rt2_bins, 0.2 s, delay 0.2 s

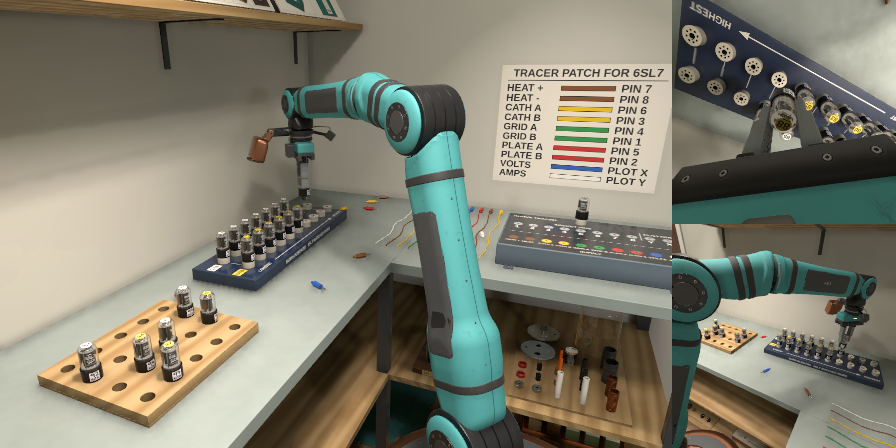R 475 -610 171, 0 0 -100, -41 91 0, 28. Base. Camera 227 745 514, 11 -94 -33, -99 -11 -2

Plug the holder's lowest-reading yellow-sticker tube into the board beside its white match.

0 129 125 107 128 128 128 255 128 128 128
